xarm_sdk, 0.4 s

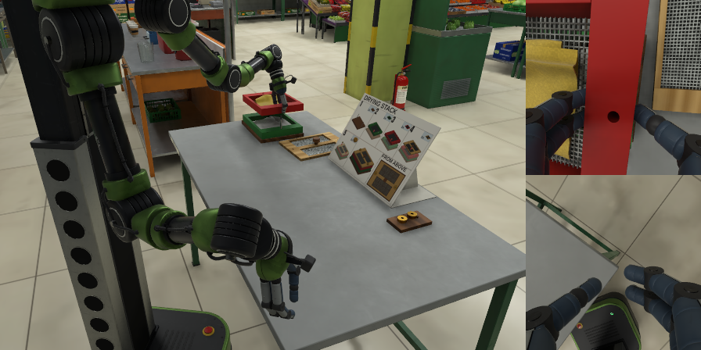R 503 -394 151, 26 0 -97, -33 -94 -9, 22, tips 0 -20 146, 12 19 146, -12 19 147. L 368 794 150, 6 26 -96, 47 -86 -20, 39, tips 0 27 144, 12 -29 147, -12 -28 147. Base. Camera 544 -994 746, -13 88 -46, 99 14 -1
right.set_servo_cartesian([503.4, -393.9, 151.2, -174.8, -14.1, -20.7])
right.set_gripper_position(151)
right.move_thumb(0.0, -20.4, 145.8)
right.move_index(11.5, 19.2, 146.5)
right.move_middle(-11.5, 19.0, 146.6)
left.set_servo_cartesian([368.2, 794.5, 150.2, -168.1, -10.2, 26.6])
left.set_gripper_position(260)
left.move_thumb(0.0, 26.9, 143.9)
left.move_index(11.5, -29.2, 147.2)
left.move_middle(-11.5, -28.3, 146.8)
base.move(0.0, 0.0, 0.0)

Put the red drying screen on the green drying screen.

right.set_servo_cartesian([503.3, -394.2, 151.2, -174.8, -14.1, -20.7])
right.set_gripper_position(153)
right.move_thumb(0.0, -20.2, 146.1)
right.move_index(11.5, 19.0, 146.6)
right.move_middle(-11.5, 19.7, 146.0)
left.set_servo_cartesian([366.5, 791.7, 139.4, -166.4, -10.4, 26.3])
left.set_gripper_position(159)
left.move_thumb(0.0, 4.7, 137.0)
left.move_index(11.5, -5.7, 139.1)
left.move_middle(-11.5, -5.0, 138.1)
base.move(0.0, -0.1, 0.0)
